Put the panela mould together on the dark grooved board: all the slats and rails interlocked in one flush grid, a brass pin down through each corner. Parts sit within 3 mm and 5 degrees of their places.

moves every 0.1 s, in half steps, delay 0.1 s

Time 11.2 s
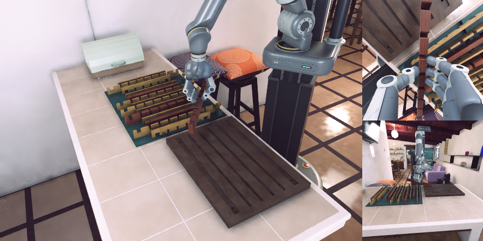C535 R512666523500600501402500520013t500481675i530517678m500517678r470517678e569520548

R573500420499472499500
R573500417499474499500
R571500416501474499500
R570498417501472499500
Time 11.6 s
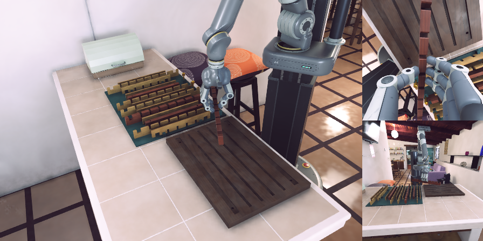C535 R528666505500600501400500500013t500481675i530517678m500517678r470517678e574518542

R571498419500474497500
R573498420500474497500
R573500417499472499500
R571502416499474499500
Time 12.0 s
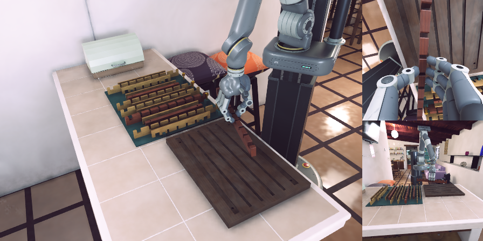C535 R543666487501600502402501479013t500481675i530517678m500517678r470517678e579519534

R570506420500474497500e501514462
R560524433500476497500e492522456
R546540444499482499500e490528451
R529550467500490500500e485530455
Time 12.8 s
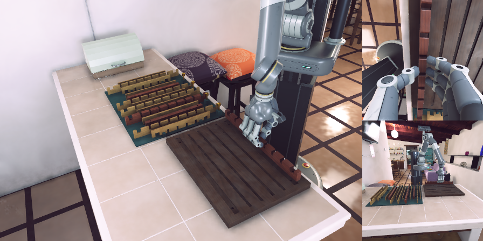C535 R562678465502600503410503456013t500481675i530517678m500517678r470517678e577528517

hold
hold
hold
R496508501
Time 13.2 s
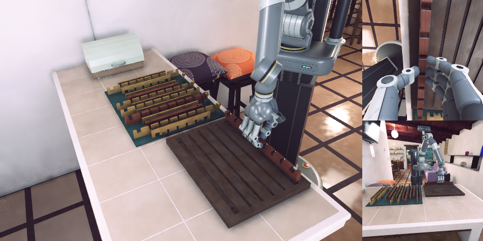C535 R562679465501600502410502456013t500481675i530517678m500517678r470517678e577528517

R494516500500500503500
R494516500
R499510499
R497506497
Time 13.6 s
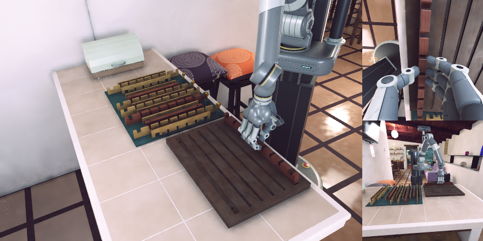C535 R561682465500600502410501456013t500481675i530517678m500517678r470517678e576529515

R494504497
R499504496499500504500
R506504497494500509500
R507502499494500511500t500511496i500492497m500492497r500492497
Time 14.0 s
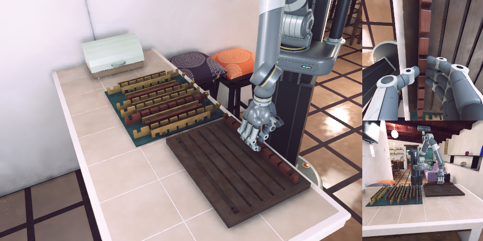C535 R561682465498600501410499456012t500481675i530517678m500517678r470517678e576530514

R508504497494500511500
R506506497
R504508499497500500500
hold
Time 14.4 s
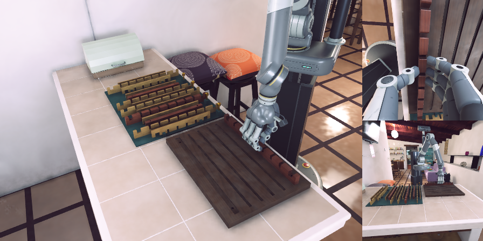C535 R562683465493600497410492456012t500481675i530517677m500517677r470517678e582528513

hold
R503504500
hold
hold
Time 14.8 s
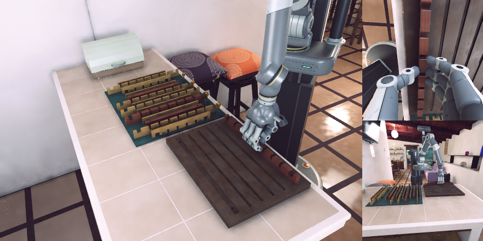C535 R562683465493600497410492456013t500480675i530517677m500517677r470517678e582528513

Rt500509497i500495498m500495498r500494498
Rt500503499i500498499m500498499r500498499
Rt500499500i500501500m500501500r500501500
Rt500498500i500502500m500502500r500502500
R500504500t500497500i500503500m500503500r500503500
Rt500496500i500504500m500504500r500504500
Ri500503500m500503500r500503500
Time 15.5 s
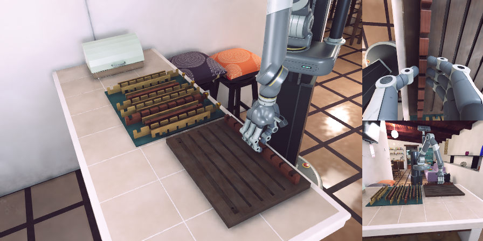C535 R562684465493600497410493456019t500477675i530520678m500520678r470520678e581528513

R500500500i500503500m500503500r500503500
R500498500t500498500i500502500m500502500r500502500
R500488500i500502500r500502500
R499476501t500503500i500497500m500497500r500496500
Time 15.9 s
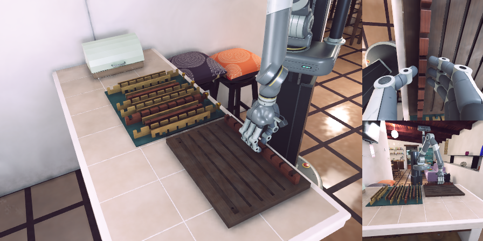C535 R562683465493600497410493456024t500475675i530523678m500523678r470523678e581528513

R494470506500504500500i500496500
R485468510500508500500m500496500
R469476523500516500500t500504500i500496500m500496500r500497500
R454486533500526500500t500499500i500501500m500501500r500501500
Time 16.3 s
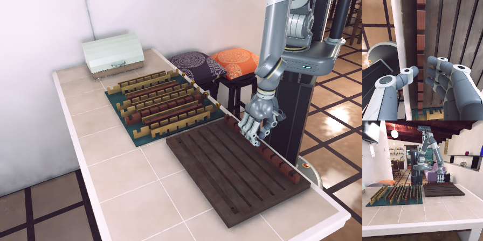C535 R560677466493600497409492460018t500478675i530519678m500520678r470519678e583525517

R442494539501534499500t500503500i500499500m500499500r500498500
R437498542501536499500i500499500m500499500
R437500545501536499500t500504499
R435500546500536500500t500508497i500495499m500495499r500496499
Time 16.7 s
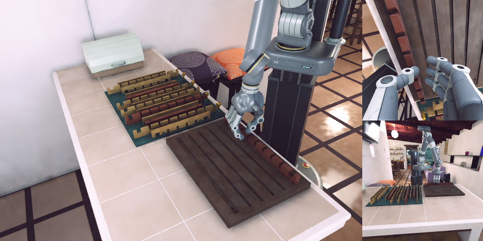C535 R545676476494600500401494488014t500480675i530518678m500518678r470517678e578524522

R435500543500536500500t500501500i500499500m500499500r500499500
R435500543500536500500t500505498i500497499m500498499r500497499
R437500545500536500500t500498501i500501500m500501500r500500501
R438500546500536500500t500497502i500501501m500501501r500502501
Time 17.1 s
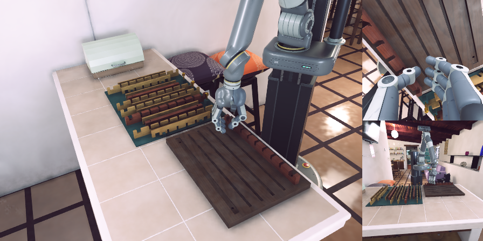C535 R533676485494600501401494512008t500484674i530516677m500516677r470515677e575524525

R437500545500536500500r500502501e471508519
R435500543500536500500
R435500543499536499500
R438500543499534499500
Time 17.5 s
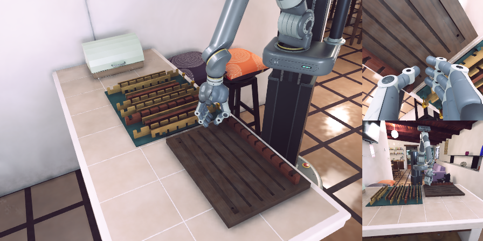C535 R519676495495600502408495539012t500481676i530517678m500517678r470517678e568526529

R437500545500536500500
R437500545500536500500
R437500545500536500500
R437500545500536500500
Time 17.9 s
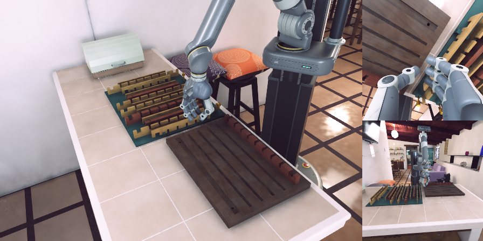C535 R505676505497600503422496563012t500481676i530517678m500517678r470517678e562529531

R437500545500536500500
R438500543500536500500
R438502543499534501500
R445506539499530501500
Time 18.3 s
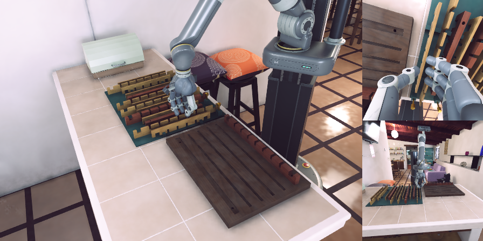C535 R491676514498600503443496582012t500481676i530517678m500517678r470517678e556533533

R458514529500522500500
R475520514500514500500
R489516509
R497508503
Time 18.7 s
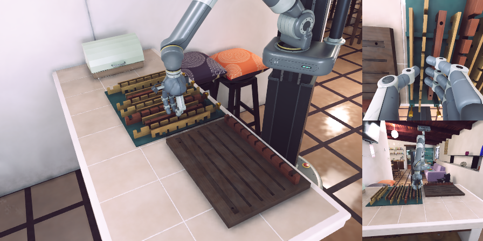C535 R483679520499600503456497590012t500481676i530517678m500517678r470517678e550538534

hold
hold
hold
R501500501500502500500
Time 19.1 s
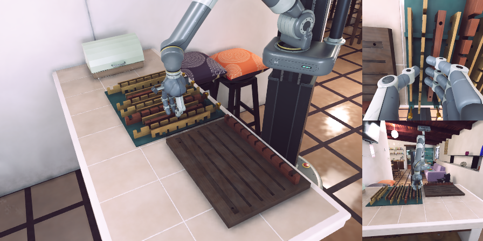C535 R483680520499600503455497589012t500481676i530517678m500517678r470517678e550539534

hold
hold
R500518497
R500534497e484518499
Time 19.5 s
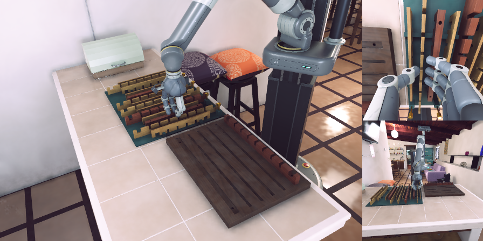C535 R483680520499600503456497590012t500481676i530517678m500517678r470517678e550539534

R499532499e486516500
R497518500e492508500
R501508499e497502500
hold
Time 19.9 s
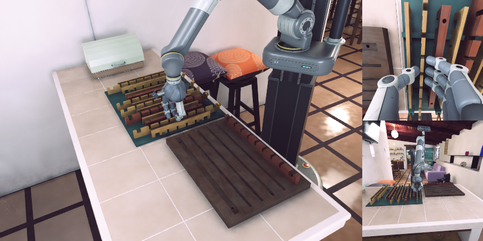C535 R483686519499600503456497590012t500481676i530516678m500517678r470517678e547542533

hold
Rt500504500i500496500m500496500r500496500
Rt500505500i500495500m500495500r500495500
Rt500505500i500495500m500495500r500495500
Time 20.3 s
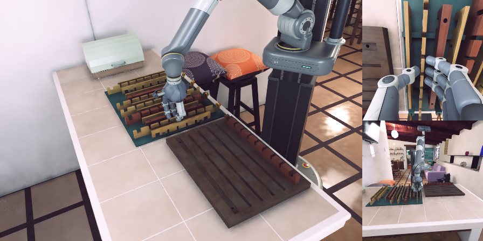C535 R483686519499600503456497590009t500482676i530515678m500515678r470515678e547542533

Rt500505500i500495500m500495500r500495500
Rt500501500i500499500m500499500r500499500
Rt500506497i500497498m500497498r500497498
Rt500512494i500495497m500495497r500495497
Rt500515493i500493497m500493497r500493497
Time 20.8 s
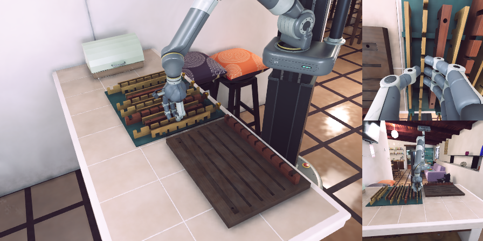C535 R483686519499600503456497590005t500484677i530512679m500512678r470513679e547542533

R500498500i500493497
R500488500i500492497m500493497r500492497
R500472500
R501450501
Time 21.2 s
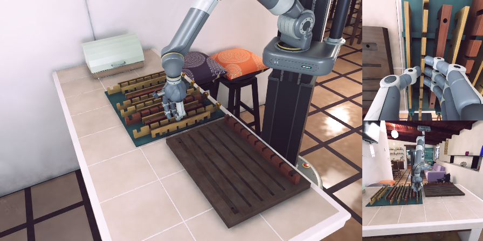C535 R483685519499600503456497590003t500486675i530512678m500512678r470512678e547542533

R503432500
R511430491500492500500
R522440480500484500500
R536458466499476499500
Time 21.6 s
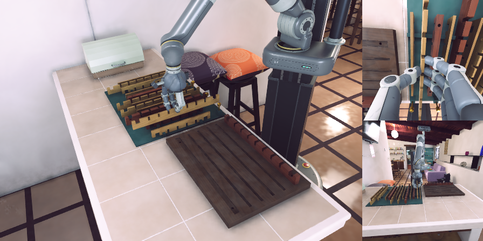C535 R485671518498600503453497588003t500486675i530512678m500512678r470512678e556532536

R548476457499468499500
R552490453500464497500
R553496451500464497500
R553500451497464497500
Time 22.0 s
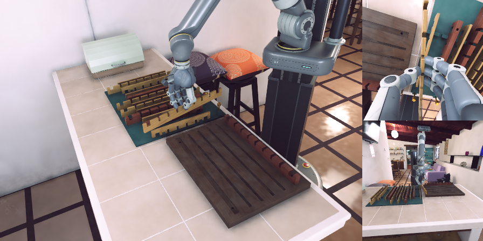C535 R493666510498600502435498576003t500486675i530512678m500512678r470512678e561529535

R555500453497464497500
R555500453499464496500e514492500
R555500450500464497500e511494497
R553500451500464497500
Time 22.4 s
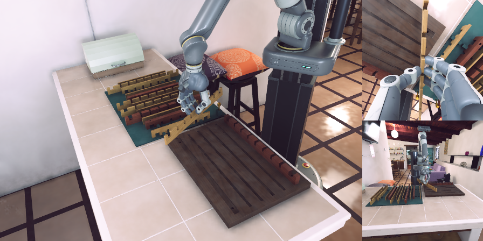C535 R505666499500600500417500555003t500486675i530512678m500512678r470512678e565526534

R553498451499464496500
R555500453499464496500
R553500451500464497500
R553500451500464497500
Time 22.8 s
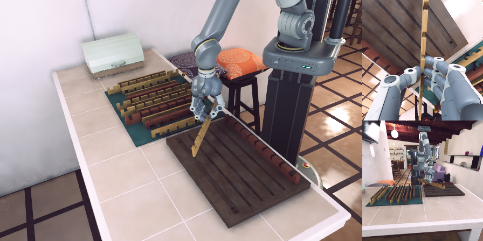C535 R519666487502600500404502527003t500486675i530512678m500512678r470512678e568525532

R553498451499464496500
R553498451499464496500
R553500451500464497500
R555500450500464497500
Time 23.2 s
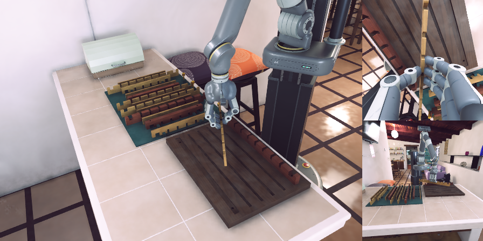C535 R529666478504600501400504503003t500486675i530512678m500512678r470512678e570525529

R555500450500464497500
R553504451500464497500
R552512453500466497500
R546526458501470499500
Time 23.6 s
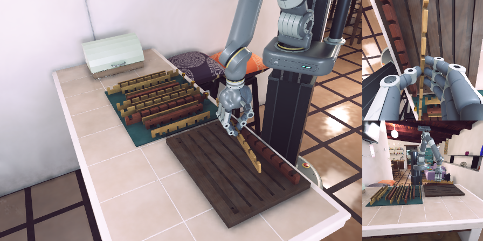C535 R541666467505600502403506475003t500486675i530512678m500512678r470512678e572526524

R539538466501474499500
R524546479499484499500e483528472
R508546491499494499500e480526480
R500530500500498500500e487518487
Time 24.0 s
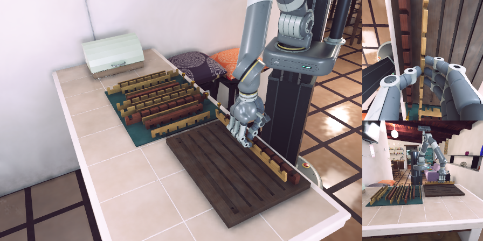C535 R550674459506600504410507457002t500486675i530512678m500512678r470512678e571531517

R500512500e494506494
hold
R501500501
hold
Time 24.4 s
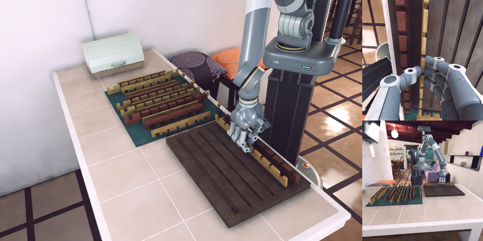C535 R550678459506600504410507456002t500486675i530512678m500512678r470512678e569534515

hold
hold
R497510500
R494518500
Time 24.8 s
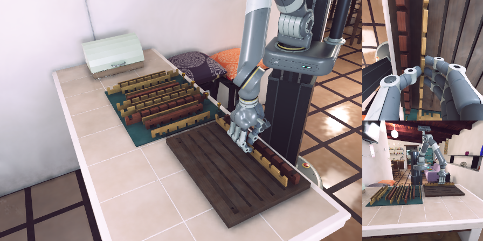C535 R550679459506600504410507456002t500486675i530512678m500512678r470512678e569534515

R496518501501500501500
R499512501
R499506499
R494504497499500501500
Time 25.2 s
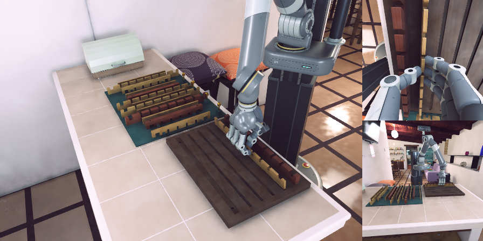C535 R549682459505600505410507456002t500486675i530512678m500512678r470512678e568536513

R500506497496500507500
R507504499493500513500
R513504501492500517500
R513506498493500516500
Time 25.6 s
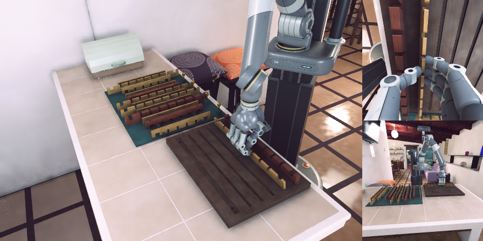C535 R549682459499600501410499456002t500486675i530512678m500512678r470512678e570534513

R508506500494500509500
R504506501
R503506500
hold
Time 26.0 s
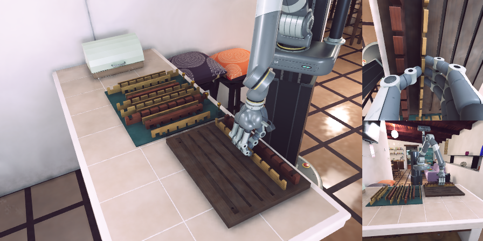C535 R550683459493600498410493456002t500486675i530512678m500512678r470512678e575532511

hold
Rt500506498i500496499m500496499r500496499
Rt500500499i500499500m500499500r500499500
Rt500498500i500502500m500502500r500502500
Rt500497500i500503500m500503500r500503500
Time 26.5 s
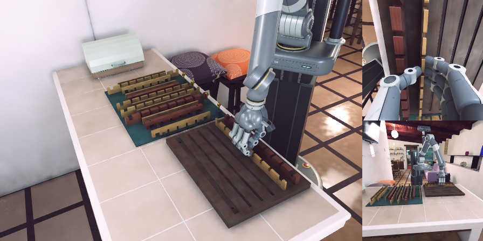C535 R550683459493600498410493456004t500485675i530513678m500513678r470513678e575532511

Rt500497500i500504500m500504500r500504500
Rt500496500i500504500m500504500r500504500
Rt500497500i500504500r500504500
Rt500497500m500502500
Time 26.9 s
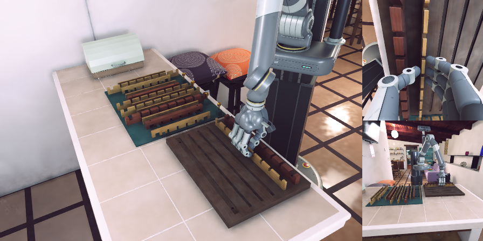C535 R551684459493600498410493456012t500481675i530517678m500517678r470518678e575532511

hold
Rm500501500
R500494500t500499501
R500482500
R497472506500502500500t500501500i500498500m500499500r500498500
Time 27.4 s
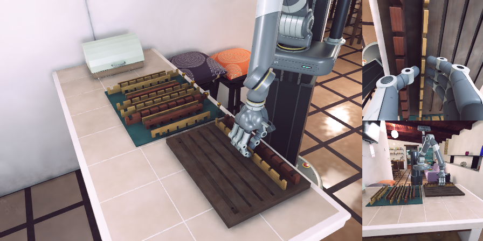C535 R551683459493600498410493456015t500479675i530519678m500518678r470519678e575532511

R490466513500506500500t500506498i500496499m500496499r500496499
R473470530500514500500t500503499i500498499m500499500r500498499
R454480553500522500500t500507498i500497499m500497499r500496499
R440492573501530499500t500499501i500501500m500501500r500501500
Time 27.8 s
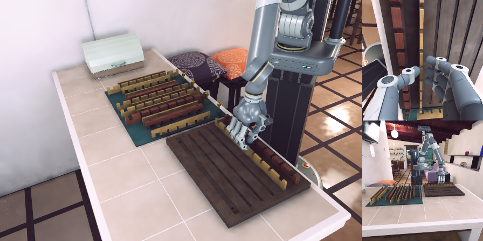C535 R547676464493600498407493463011t500482675i530516677m500516678r470516678e576527519

R433498580500534497500t500498501
R432500581499536499500m500501501
R429500581500536500500
R429500581501536499500e472500537
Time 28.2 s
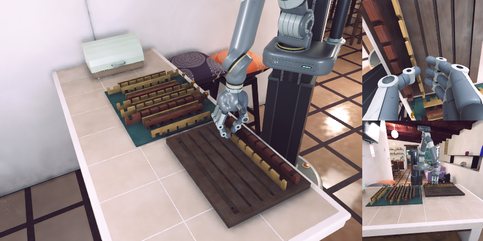C535 R532676481494600499401494489012t500482675i530517678m500517678r470517678e571526526

R427500583501536499500e469502537
R429500581500536500500e472502534
R430500583500536500500
R430500583500536500500
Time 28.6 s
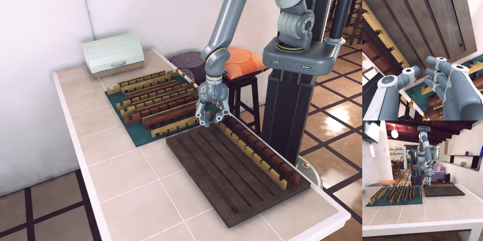C535 R518676497495600501401495513012t500481676i530517678m500517678r470517678e566526533

R430500583500536500500
R429500581500536500500
R430500583500536500500
R429500581500536500500
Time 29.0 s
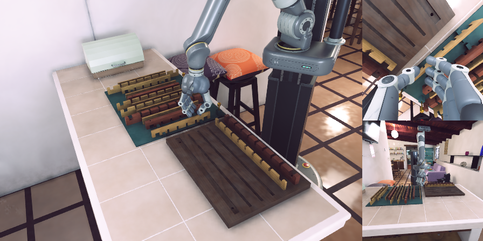C535 R502676515496600502408495540012t500481676i530517678m500517678r470517678e559528540

R430500583500536500500
R429500584500536500500
R430500583500536500500e466524532
R429500581500536500500e465526533
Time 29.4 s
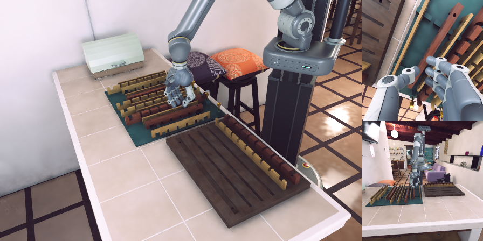C535 R487676534497600502423496563012t500481676i530517678m500517678r470517678e552532546

R429500581500534500500e464528529
R430500580501534501500e465532524
R436502577501534501500
R447508563500528500500
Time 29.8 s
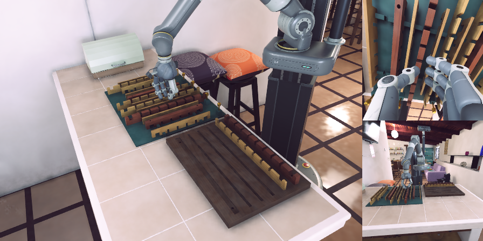C535 R471676552498600503443496582012t500481676i530517678m500517678r470517678e544539552

R464518543499518501500
R482522521500510503500
R496514507
R500504500
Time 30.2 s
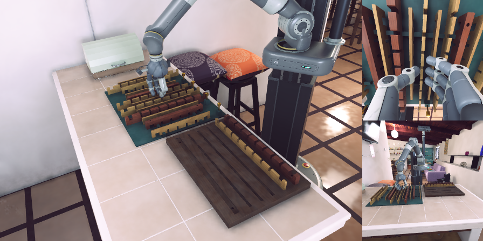C535 R463679562499600503456497590012t500481676i530517678m500517678r470517678e538545556

hold
hold
hold
R499518499
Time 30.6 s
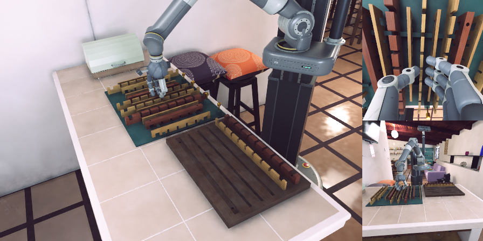C535 R462680562498600503456496590012t500481676i530517678m500517678r470517678e538546556

R497534497
R499532496
R497518497500498500500
R500508500
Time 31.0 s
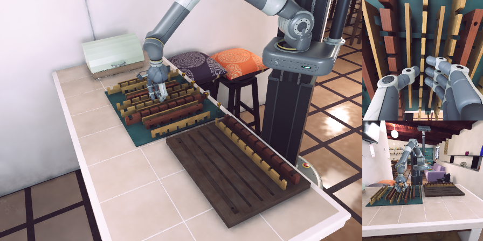C535 R462686561499600503456496590012t500481676i530517678m500517678r470517678e535550555

hold
hold
Rt500504501i500497501m500495500r500497501
Ri500496501r500496501
